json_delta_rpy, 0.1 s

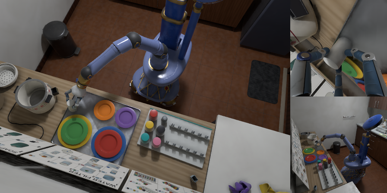R 671 -344 70, 64 -26 -73, -1 94 -34, 48, tips 0 -35 146, 22 13 144, -30 18 146. Base. Camera 851 232 1282, -32 -14 -94, -41 91 1

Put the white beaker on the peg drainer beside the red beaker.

{"arm": {"position": {"x": -1.4, "y": 3.1, "z": 5.3}, "grip": 0.32, "middle": {"middle_x": -1.6, "middle_y": 0.6, "middle_z": 0.1}}}
